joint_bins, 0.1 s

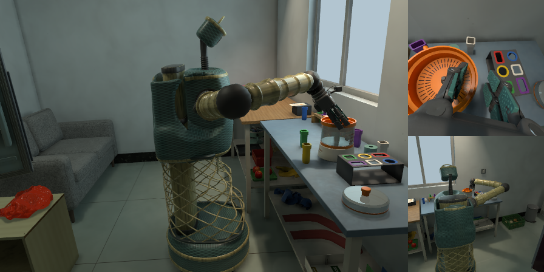R joints 143 75 48 130 71 73 74, 662 -400 193, 61 -13 -79, -28 -96 -6, 45. Torso joints 506. Base. Camera 168 -1615 547, -9 95 -31, 100 7 -6

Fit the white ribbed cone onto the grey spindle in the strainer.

127 124 134 127 133 131 129 126 128 128 128 128
